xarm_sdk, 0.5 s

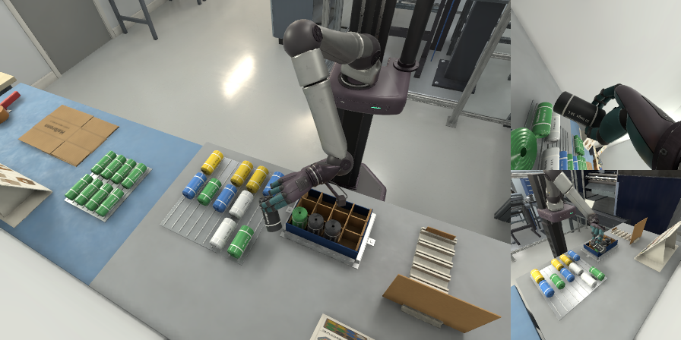R 635 -137 182, 27 -77 -57, 83 -12 55, 41, tips 15 19 124, 24 75 125, 7 75 125, -10 43 56, -22 42 51. Base. Camera 1073 85 955, -55 -31 -78, -37 92 -11
arm.set_servo_cartesian([634.5, -137.2, 182.3, 135.9, 37.4, 51.5])
arm.set_gripper_position(363)
arm.move_thumb(14.6, 18.7, 124.3)
arm.move_index(23.5, 74.8, 125.1)
arm.move_middle(6.9, 74.6, 125.1)
arm.move_ring(-10.4, 42.6, 55.9)
arm.move_little(-21.9, 41.6, 50.7)
base.move(0.0, 0.0, 0.0)

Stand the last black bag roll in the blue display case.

arm.set_servo_cartesian([617.7, 25.3, 211.8, 141.5, 66.0, 82.4])
arm.set_gripper_position(231)
arm.move_thumb(17.8, 52.5, 113.3)
arm.move_index(21.7, 57.1, 121.1)
arm.move_middle(5.7, 58.2, 119.3)
arm.move_ring(-10.2, 42.5, 55.8)
arm.move_little(-21.3, 41.2, 51.5)
base.move(-0.1, 0.2, 0.0)
